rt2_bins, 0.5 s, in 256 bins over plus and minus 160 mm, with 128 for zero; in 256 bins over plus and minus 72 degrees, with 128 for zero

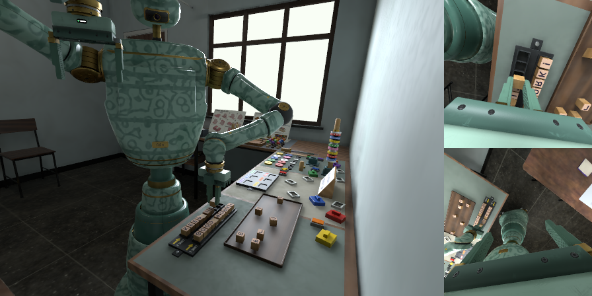R 385 -147 469, 0 0 -100, 0 -100 0, 110. L 274 184 58, 0 1 -100, 71 70 0, 21. Base. Camera 965 6 437, -93 27 -24, 27 96 4

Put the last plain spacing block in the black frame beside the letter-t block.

0 128 128 128 128 128 128 0 128 128 110 128 128 127 230 128 128 128
